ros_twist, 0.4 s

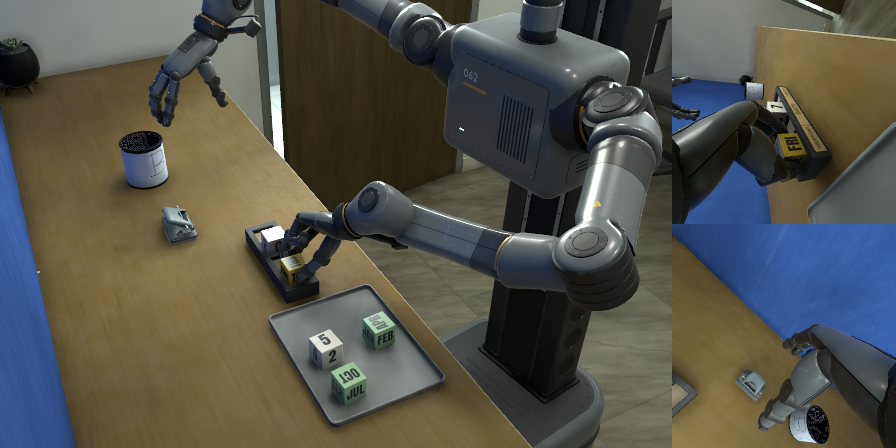R 543 -361 261, 0 0 -100, 100 0 0, 96, tips 17 -13 122, 29 106 123, 6 107 125, -18 107 121. L 501 -87 51, 63 -13 -77, 17 98 -3, 35, tips 16 -20 123, 26 -71 125, 6 -71 124, -14 -43 56. Base. Camera 1001 771 836, -46 -68 -57, -82 57 -1

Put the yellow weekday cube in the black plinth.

right_twist: {linear: {x: 0.000, y: 0.000, z: 0.000}, angular: {x: 0.00, y: 0.00, z: 0.00}}
right_gripper: {position: 0.096}
right_thumb: {thumb_x: 0.000, thumb_y: 0.000, thumb_z: 0.000}
right_index: {index_x: 0.000, index_y: 0.000, index_z: 0.000}
right_middle: {middle_x: 0.000, middle_y: 0.000, middle_z: 0.000}
right_ring: {ring_x: 0.000, ring_y: 0.000, ring_z: 0.000}
left_twist: {linear: {x: 0.003, y: -0.001, z: 0.011}, angular: {x: 0.00, y: 0.00, z: 0.00}}
left_gripper: {position: 0.036}
left_thumb: {thumb_x: -0.005, thumb_y: 0.051, thumb_z: 0.010}
left_index: {index_x: 0.002, index_y: -0.029, index_z: 0.005}
left_middle: {middle_x: 0.000, middle_y: -0.026, middle_z: 0.007}
left_ring: {ring_x: 0.000, ring_y: 0.000, ring_z: 0.000}
cmd_vel: {linear: {x: 0.000, y: 0.000}, angular: {z: 0.000}}
